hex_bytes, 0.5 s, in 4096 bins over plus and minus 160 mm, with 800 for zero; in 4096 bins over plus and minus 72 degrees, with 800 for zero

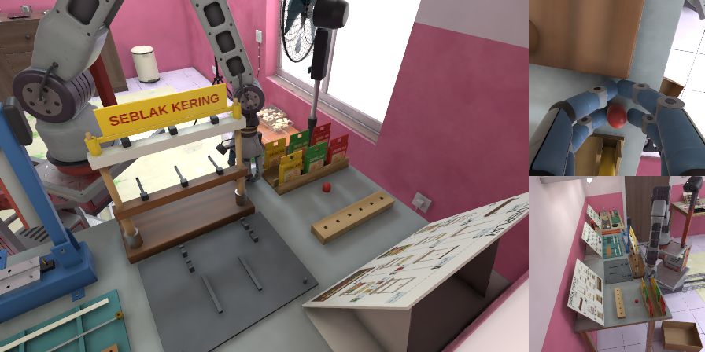R -54 548 653, -7 100 -6, -66 0 75, 0, tips 18 -6 146, 18 7 147, -18 18 146, -18 -18 146. Base. Camera 572, 1 64 77, 100 -1 0

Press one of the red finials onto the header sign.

9EC9763708027FE830FFF8007F37FB800800800800800800800800800800800800
